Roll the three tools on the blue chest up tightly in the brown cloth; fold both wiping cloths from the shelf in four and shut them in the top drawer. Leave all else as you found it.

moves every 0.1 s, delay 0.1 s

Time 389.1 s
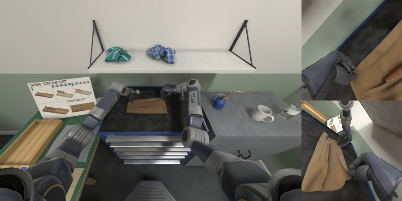C546 R523631386468593520414463535000t514546624i523548625m502549626r487546622l472549609e550612297 L464644391500600500483500402009t515464625i521441625m504440625r487443622l472440610e424606296 E500546

L500499501t500495500i500505500m500505500r500506500l500506500
L500500501t500495500i500505500m500505500r500506500l500506500
Lt500494500i500505500m500505500r500506499l500506500
L501499500t500494499i500506499m500505500
Lt500493499i500507498m500505500
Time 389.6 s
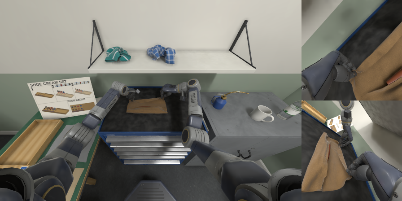C546 R523631386468593520414463535000t514546624i523548625m502549626r487546622l472549609e550612297 L464644392500600500483500402000t515460626i521446626m504448625r487452622l472450610e424606297 E500546

Lt500492497i500506498m501502499
Lt502481493i499511496m501504498
L500499498t503471487i498517493m501507496
Lt504467485i498519492m501508495
hold
hold
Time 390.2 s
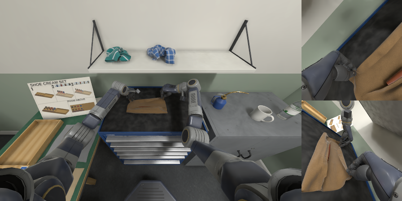C546 R523631386468593520414463535000t514546624i523548625m502549626r487546622l472549609e550612297 L465644392500600500483500402000t514458625i520447626m504450625r487453621l472451610e424606297 E500546

Lm500508496
hold
L500499499
L500494498502500500500
L500488496504501499500
L499487495505501498500
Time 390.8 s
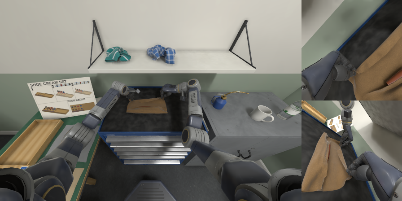C546 R523631386468593520414463535000t514546624i523548625m502549626r487546622l472549609e550612297 L465643392501600502482502402000t514457625i519446626m504449625r487453621l472451610e423607296 E500546

L498488495506501497500
L499489495506502497500
L499490494505503498500
L499490493504503498500
L498491493504502497500
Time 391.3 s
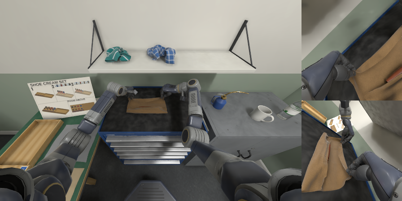C546 R523631386468593520414463535000t514546624i523548625m502549626r487546622l472549609e550611297 L464636390505599513479513403000t514457625i519446626m504449625r487453621l472451610e420610291 E500546

L498492493505502497500
L498492492505502498500
hold
L500498498501501499500
hold
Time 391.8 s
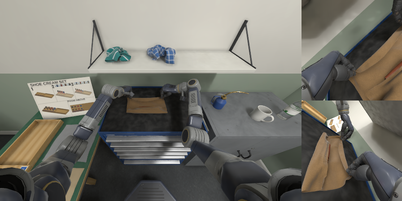C546 R523631387468593520414463535000t514546624i523548625m502549626r487546622l472549609e550612297 L463633388510598519477521405000t514457625i519446626m504449625r487453621l472451610e418613286 E500546

hold
hold
hold
R501494496501501502500 L499494496501500499500
R502489494502502503500e495503497 L498490493503501498500
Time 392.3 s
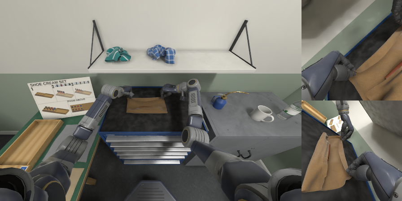C546 R524630386468592521415462535000t514546624i523548625m502549626r487546622l472549609e550612297 L463632387511597520476522405000t514457625i519446626m504449625r487453621l472451610e418614286 E500546

R502487492502502503500 L498489491504501498500e494503493
R501487491501502503500 L498489490504501498500
R502489491501502503500 L498491490504501498500
R502489491501502503500 L498492491504501498500
R502490490501502503500 L499492490503501498500
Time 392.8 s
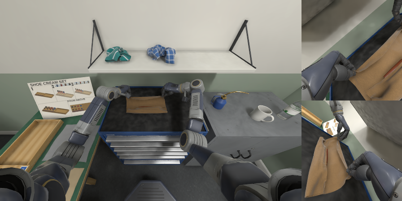C546 R524624382463590525418456538000t514546624i523548625m502549626r487546622l472549609e548615294 L462627383515595527476530408000t514457625i519446626m504449625r487453621l472451610e416617280 E500546

R502491489502502503500 L499492489503501498500
R502492488502503503500 L498493488503501498500
R502493487501503502500 L498494487502501499500
R501493487500503501500 L499495487502501499500
R501493487500503501500 L499495487502501499500
